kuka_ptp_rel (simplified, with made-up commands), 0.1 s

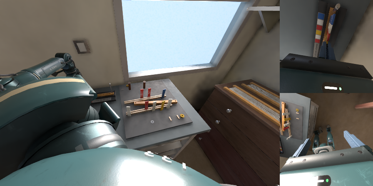R joints 150 30 -117 91 -41 98 -128, 390 -145 473, 0 0 -100, 0 -100 0, 110. L joints 106 119 -103 74 -98 89 -75, 126 731 131, -1 0 -100, 52 86 0, 3. Torso joints 453. Base. Head 47 42. Camera 86 61 548, 51 54 -67, 73 -68 0

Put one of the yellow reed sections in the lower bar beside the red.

L: PTP_REL {A1 0.01, A2 -0.05, A3 -0.59, A4 -0.19, A5 0.16, A6 -0.56, A7 -0.06}
L: GRIP(0.3)
